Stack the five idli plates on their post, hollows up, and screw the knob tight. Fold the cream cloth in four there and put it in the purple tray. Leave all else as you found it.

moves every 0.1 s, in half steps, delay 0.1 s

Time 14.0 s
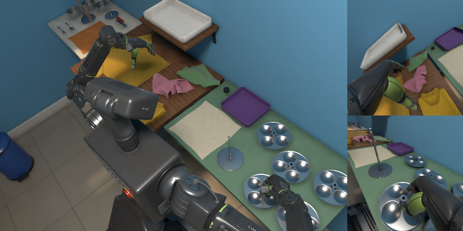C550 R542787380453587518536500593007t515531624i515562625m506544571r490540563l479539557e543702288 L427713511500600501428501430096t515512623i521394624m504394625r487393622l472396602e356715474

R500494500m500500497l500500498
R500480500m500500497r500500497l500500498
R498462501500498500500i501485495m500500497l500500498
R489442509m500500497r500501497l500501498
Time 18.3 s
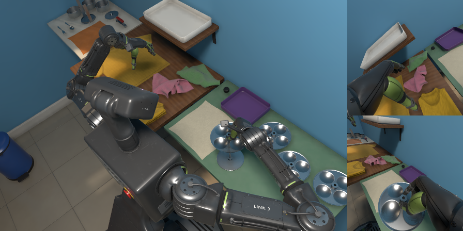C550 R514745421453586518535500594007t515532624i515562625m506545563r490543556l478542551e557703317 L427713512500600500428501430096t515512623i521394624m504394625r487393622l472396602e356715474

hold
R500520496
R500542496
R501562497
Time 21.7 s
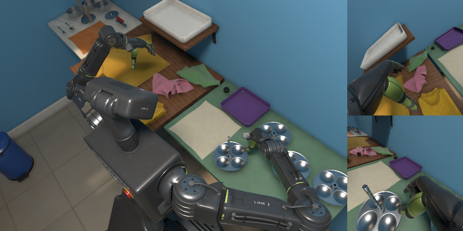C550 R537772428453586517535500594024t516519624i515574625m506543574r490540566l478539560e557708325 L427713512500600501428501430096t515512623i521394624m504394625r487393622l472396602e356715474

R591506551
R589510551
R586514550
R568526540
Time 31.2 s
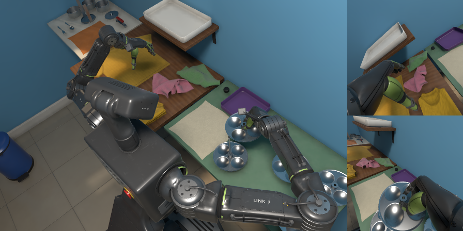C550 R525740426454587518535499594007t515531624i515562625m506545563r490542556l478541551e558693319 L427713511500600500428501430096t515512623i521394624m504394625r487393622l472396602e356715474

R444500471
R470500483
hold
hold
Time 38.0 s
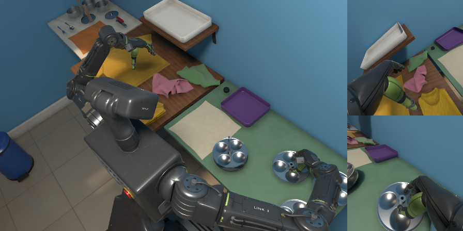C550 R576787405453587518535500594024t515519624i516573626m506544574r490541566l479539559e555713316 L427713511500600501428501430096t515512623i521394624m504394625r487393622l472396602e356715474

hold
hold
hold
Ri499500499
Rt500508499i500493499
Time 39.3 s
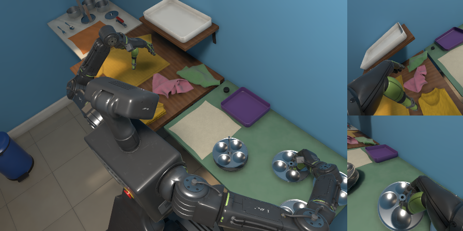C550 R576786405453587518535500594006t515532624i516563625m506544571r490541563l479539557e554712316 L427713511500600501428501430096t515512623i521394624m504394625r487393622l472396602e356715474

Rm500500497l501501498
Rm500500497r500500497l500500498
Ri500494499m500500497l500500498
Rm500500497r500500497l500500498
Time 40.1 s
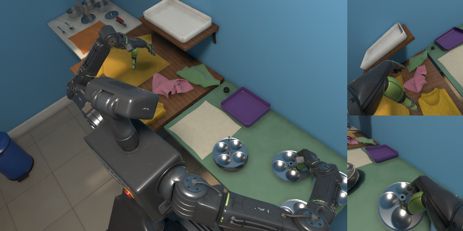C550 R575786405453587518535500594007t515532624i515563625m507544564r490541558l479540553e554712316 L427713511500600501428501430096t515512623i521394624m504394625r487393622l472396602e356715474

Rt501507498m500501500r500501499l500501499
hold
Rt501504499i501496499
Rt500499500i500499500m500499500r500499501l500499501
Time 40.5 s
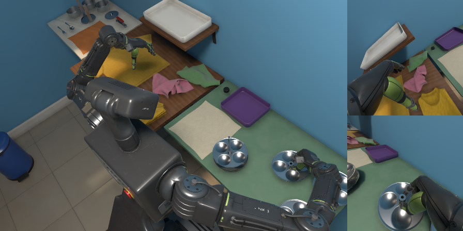C550 R575786405453587518535500594007t515531624i515563625m507545564r490542557l478541552e554712316 L427713511500600501428501430096t515512623i521394624m504394625r487393622l472396602e356715474

Rt500498500i500502500
Rt500496500i500504500
Rt500496500i500505500
Rt500496500m500500502r500500501l501500501
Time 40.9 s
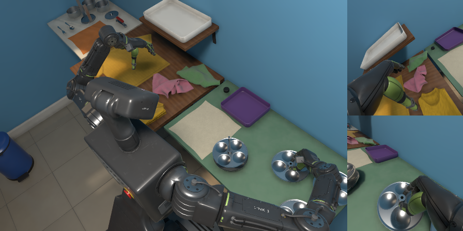C550 R575786405453587518535500594013t515528624i515567625m507544564r490541558l478540553e554712316 L427713511500600501428501430096t515512623i521394624m504394625r487393622l472396602e356715474

Rt500497500m500500506r500500502
Rr500501504l500500502
Rm500500506r500500504l501498503
R496500500m500500505r500500504l501498503
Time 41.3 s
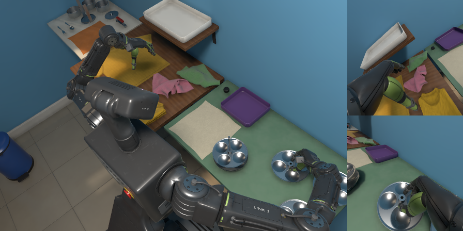C550 R575786405453587518535500594016t515525624i515569625m507544570r490541562l478540555e554712316 L427713511500600501428501430096t515512623i521394624m504394625r487393622l472396602e356715474

R494500502m500499503r500500502l501499503
R493500500m499500502r500500502
R496498500m499500501r500500502
R497498499l500500501
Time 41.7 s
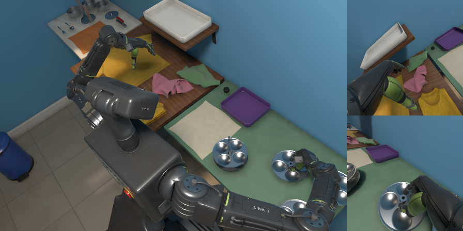C550 R574786405453587518535500594016t515525624i515569626m506543573r490541565l479539558e554712316 L427713511500600501428501430096t515512623i521394624m504394625r487393622l472396602e356715474

Rl500500501
Rr500500501
Rt500510500i500489500l500501501
Rt500504499i500496499
Rt500503500i500496499
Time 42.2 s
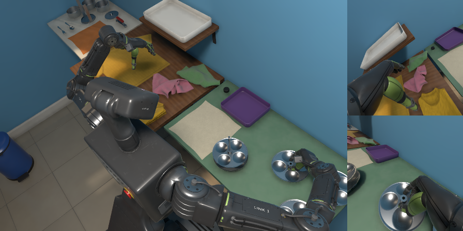C550 R574786405453587518535500594009t515529624i515564626m506543573r490541566l479539559e554712316 L427713511500600501428501430096t515512623i521394624m504394625r487393622l472396602e356715474

Rt500502500i500495499
Rt501509498i501489498m500500498r500500498l500500498
Rt502515496i503483495m500500497r500500497
Rt502517495i503483494m500500497l501500497
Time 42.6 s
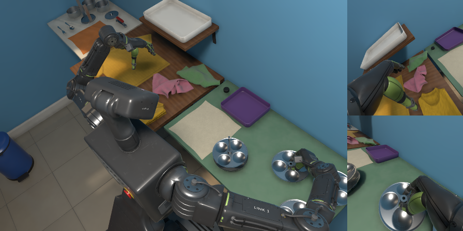C550 R574786405453587518535500594007t515530624i516561625m506543572r490541564l479539558e554712316 L427713511500600501428501430096t515512623i521394624m504394625r487393622l472396602e356715474

Ri503483494m500500497r500500497
Rm500500497r500500497l501501498
Rt502517495m500500497l500500498
Rm500500497r500500497l500500498
hold
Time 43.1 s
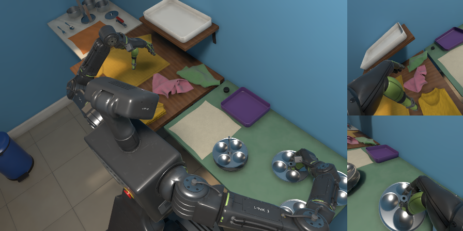C550 R574787405453587518535500594006t515530624i517561625m506543567r490540560l479540554e554712316 L427713511500600501428501430096t515512623i521394624m504394625r487393622l472396602e356715474

Rm500500497r500501497l500501498
hold
Rm500500497r500501498l500501498
R499488498
R499472498m500501498r499501498l500501498
R491452501
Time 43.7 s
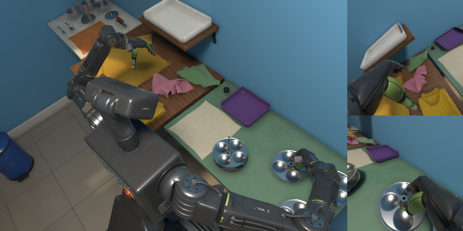C550 R574785405453587518535500594007t515530624i517561625m506544563r490541557l479541552e555711315 L427713511500600501428501430096t515512623i521394624m504394625r487393622l472396602e356715474

R475436506
R459426509
R445422514498500501500e498454475
R439422515e499456484
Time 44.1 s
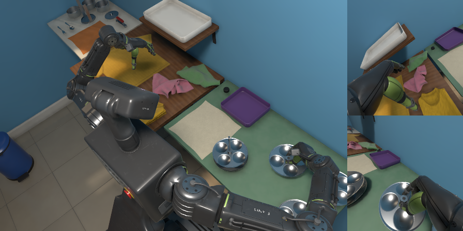C550 R568771407454587518535500594007t515530624i517561625m506545563r490542556l478542551e554703310 L427713511500600501428501430096t515512623i521394624m504394625r487393622l472396602e356715474

R437422516
R437422516
R436424514
R431426515
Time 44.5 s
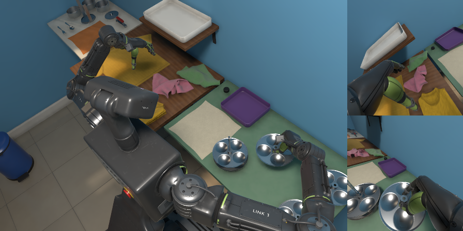C550 R554755411454587518535500594007t515530624i517561625m506545563r490542556l478542551e554696306 L427714512500600501428501430096t515512623i521394624m504394625r487393622l472396602e356715474

R425434519
R418446521e504474514
R412460522e507474526
R409474524
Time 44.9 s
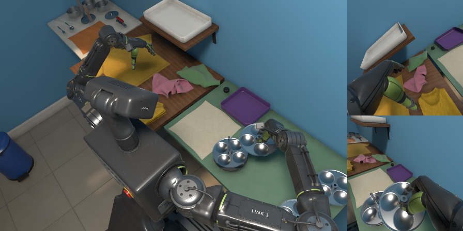C550 R538741416454587518535500594007t515530624i517561625m506545563r490542556l478542551e555690309 L427713511500600501428501430096t515512623i521394624m504394625r487393622l472396602e356715474

R404488525t504517495m500501500r500501500
R414494521
R434498515
R459498509501502502500
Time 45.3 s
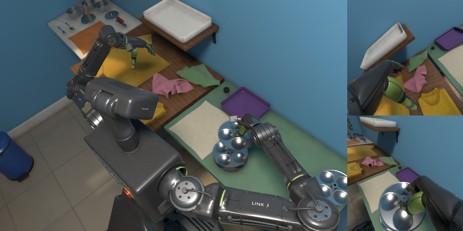C550 R518739421453587517535500594007t516530624i517561625m506545562r490543556l478542551e557689318 L427713512500600500428501430096t515512623i521394624m504394625r487393622l472396602e356715474

R482498502
hold
hold
hold
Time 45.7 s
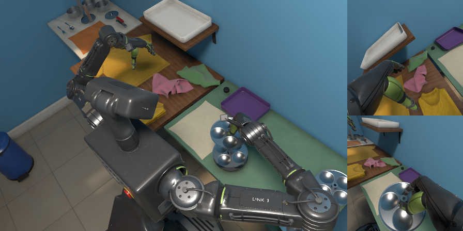C550 R515739422453586518536500593007t517531624i517561625m506545562r490543556l478542551e557689319 L427713512500600501428501430096t515512623i521394624m504394625r487393622l472396602e356715474

hold
R501500497
hold
Rt501517494
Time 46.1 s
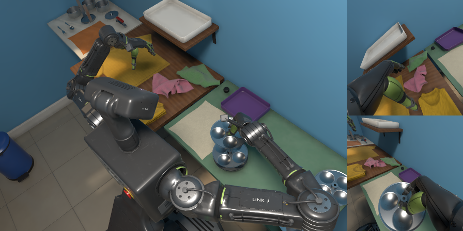C550 R515740422453586518536500593007t517531624i517561625m506545562r490543556l478542551e557689319 L427714512500600500428501430096t515512623i521394624m504394625r487393622l472396602e356715474

hold
hold
R498498494
R495500492
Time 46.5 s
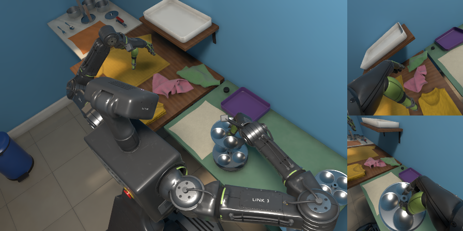C550 R515740422453586518536500593007t516531624i517561625m506545562r490543556l478542551e557689319 L427713512500600501428501430096t515512623i521394624m504394625r487393622l472396602e356715474

R495504492
R497506492
R500508496
R501510497
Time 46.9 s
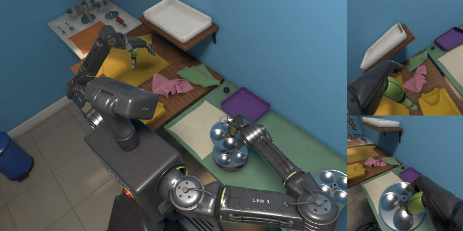C550 R514741421453586518536500593007t516531624i517561625m506545562r490543556l478542551e557690318 L427713512500600501428501430096t515512623i521394624m504394625r487393622l472396602e356715474

R499510498
R499508498
R500508496
R500508496
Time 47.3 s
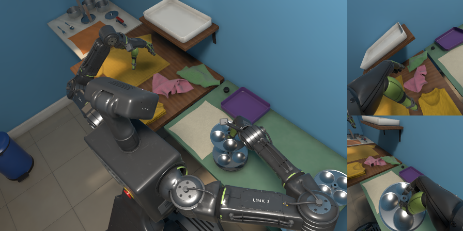C550 R514744421453586518536500593007t516531624i517561625m506545562r490543556l478542551e557691319 L427713512500600501428501430096t515512623i521394624m504394625r487393622l472396602e356715474

R501506497
R499504498
hold
hold
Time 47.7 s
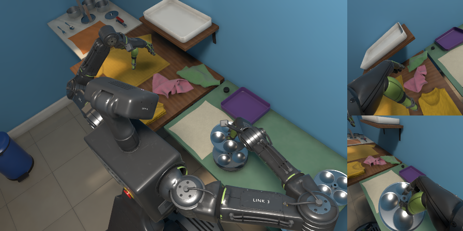C550 R514745421453586518536500593007t516531624i517561625m506545562r490543556l478542551e557692319 L427713512500600501428501430096t515512623i521394624m504394625r487393622l472396602e356715474

R501522497
R501550497e503516512
R501572497e501530513
R501580497
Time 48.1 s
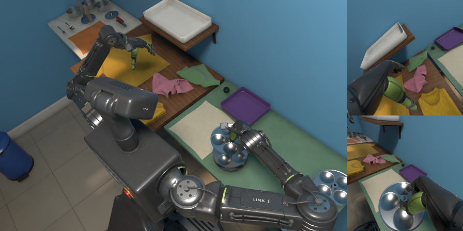C550 R514753421453586518535500593007t516531624i517561625m506545562r490543556l478542551e558696321 L427713512500600501428501430096t515512623i521394624m504394625r487393622l472396602e356715475

R500572496
R501554497t501512497i501487496
R501530497t500504499i500496499
R501510497t500499500i500501500
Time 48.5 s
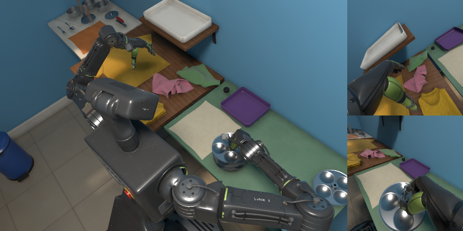C550 R514768421453586518535500594007t516531624i516561625m506545562r490543556l478542551e558704322 L427713512500600501428501430096t515512623i521394624m504394625r487393622l472396602e356715475

Rt500497500i500503500
Rt500495500i500505500
Rt500489500i500512500m500498504r500498504l500499504
Rt500492500m500497505r500499503l500499503
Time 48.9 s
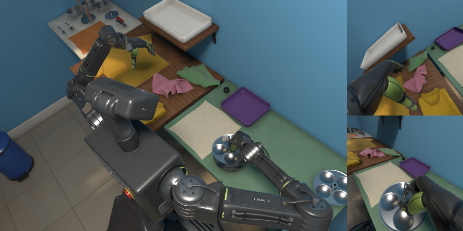C550 R514768421453586518536500593014t516527624i516566626m506545563r490543556l478542551e558704322 L427713512500600500428501430096t515512623i521394624m504394625r487393622l472396602e356715475

Ri499506500m500499508r500498507l501498506
R501496497m500500506l500500503
R508480495m500501506r500500504l500500503
R520458487r500500502l500500502
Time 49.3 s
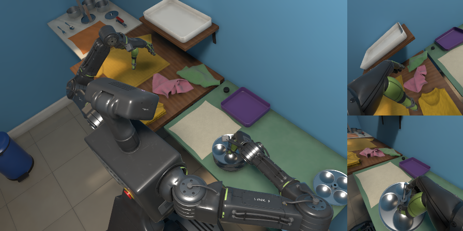C550 R514768421453586518536500593024t515520624i515574626m506543571r490540563l478540556e558702321 L427714512500600500428501430096t515512623i521394624m504394625r487393622l472396602e356715475

R534446476500502500500r500500502
R546448464500506500500m500500501e489454445
R552472444500510500500r500500502l501500501e479472428
R556498424500514500500e467492410
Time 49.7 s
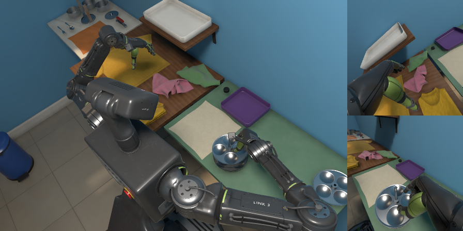C550 R523757415454587520539500592024t516520624i515574626m506544574r490540565l478540558e555694309 L427713512501600501428501430096t515512623i521394624m504394625r487393622l472396602e356715474

R557516414500518500500e457504402
R559520413500518500500l500499501
R557522414500518500500
R557522414498518501500
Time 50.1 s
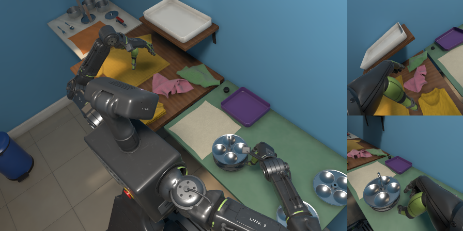C550 R536761397457587526550500586024t516520624i515574626m506543574r490540566l479539559e544695289 L427713511500600501428501430096t515512623i521394624m504394625r487393622l472396602e356715474

R557522414498518501500
R558522416500518500500
R558522416500518500500
R560522415500518500500
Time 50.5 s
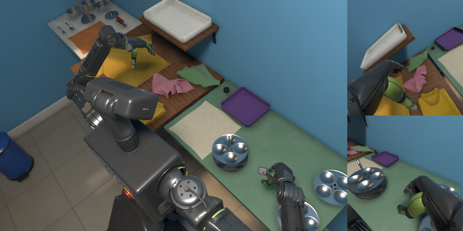C550 R549766378461586531562500578024t516520624i515574626m506543574r490540566l479539560e531696275 L427713511500600501428501430096t515512623i521394624m504394625r487393622l472396602e356715474

R559524413500518500500e448510462
R558524416500518500500
R554528421500518500500
R550534426499516498500
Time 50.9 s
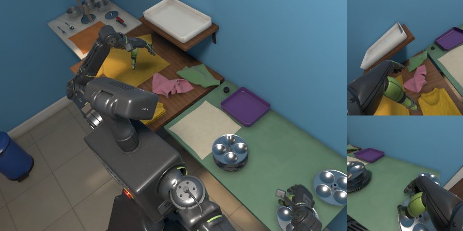C550 R562771360465586537573500568024t516520624i515574626m506543574r490540566l479539560e522698268 L427713511500600501428501430096t515512623i521394624m504394625r487393622l472396602e356715474

R536542449499512498500
R519546474e513508509
R508534490e515500509
hold
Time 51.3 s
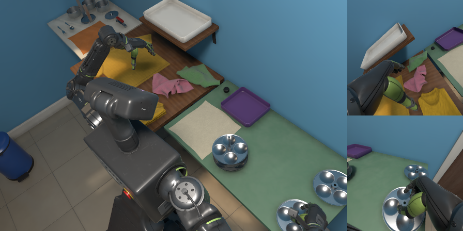C550 R569781350468587539577500563024t516520624i515574626m506543574r490540566l479539560e522700269 L427713511500600501428501430096t515512623i521394624m504394625r487393622l472396602e356715474

hold
hold
hold
hold
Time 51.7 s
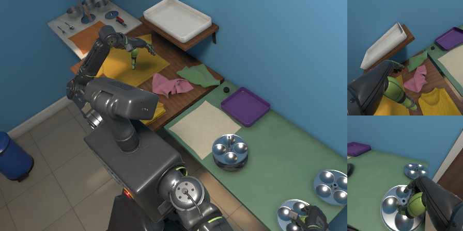C550 R569782350468587538577500563024t516520624i515574626m506543574r490540566l479539560e522700269 L427713511500600501428501430096t515512623i521394624m504394625r487393622l472396602e356715474

R499498503
R498498504
hold
hold
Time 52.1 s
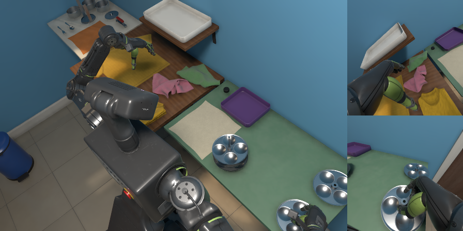C550 R569781350468587538577500563024t516520624i515574626m506543574r490540566l479539560e523700269 L427713511500600501428501430096t515512623i521394624m504394625r487393622l472396602e356715474

R503508498
R506516494t500506500i500493500
R504520495t499512500i500487500
R500518500i500487500
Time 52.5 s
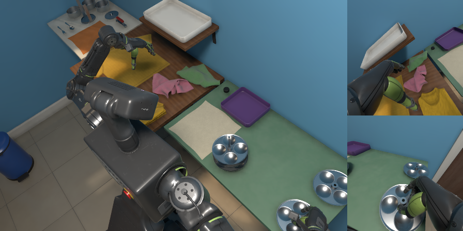C550 R570784349468587538577500563016t515525624i515568626m506543574r490540566l479539560e524701270 L427713511500600501428501430096t515512623i521394624m504394625r487393622l472396602e356715474

R500512500t499510500i500493499
R500506500t500499500
R500504500t501504498i501493497m500500499r500500498l500500499
Rt501509496i502487496m500500497r500500497l501500497
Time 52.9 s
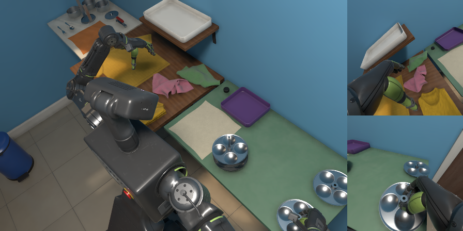C550 R570786350468587538577500563009t515529624i515562625m506544574r490540566l479539560e524702271 L427713511500600501428501430096t515512623i521394624m504394625r487393622l472396602e356715474

Rt501514496i502486496
Rt501514496m500500497r500500497l501501497
Rt501515496i502487496m500500497r500500497l501501497
Rt501516496m500500497
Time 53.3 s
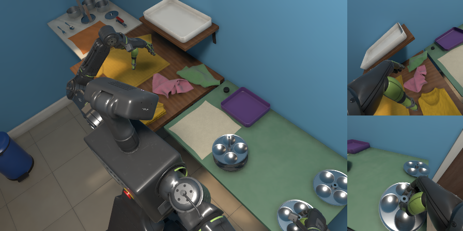C550 R570787350469587538577500563007t515530624i516559625m506544570r490540562l479540556e525702271 L427713511500600501428501430096t515512623i521394624m504394625r487393622l472396602e356715474

R500500500501500502500i502486495m500500497r500500497l500500498
Rt501516495m500500497l500500498
Rm500500497r500501497l500500498
Rm500500497r500501497l500501498
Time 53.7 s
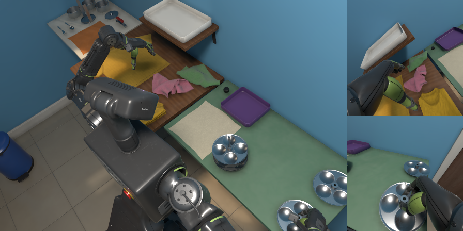C550 R570787350468586539577500563007t515530624i516559625m506544567r490540559l479540553e525702271 L427713511500600501428501430096t515512623i521394624m504394625r487393622l472396602e356715474

R500496500
R500480500m500500497r500501498l500501499
R497462502
R486446516499494498500
